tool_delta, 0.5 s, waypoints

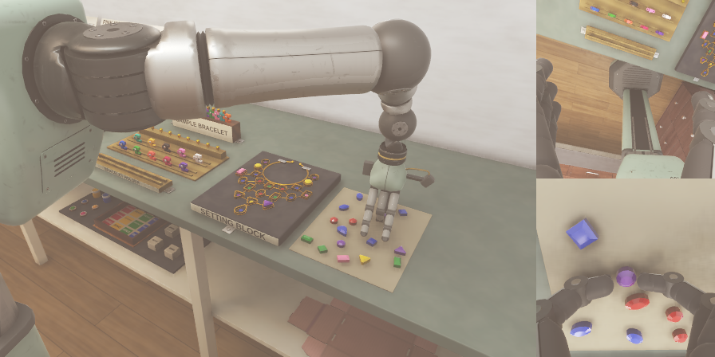R 264 583 771, -2 100 -6, -40 -6 -92, 20, tips 0 -20 129, 23 103 129, 0 18 131, -23 102 129. L -374 94 1039, 0 100 0, 94 0 -33, 126, tips 0 76 145, 23 -74 147, 0 -74 147, -23 -74 147. Base. Camera 589, -1 53 85, 100 1 0

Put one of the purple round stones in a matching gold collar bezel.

R501501500500500500490t500504500i500499500m500494499r500500500 L500500500500500500500 B500500500
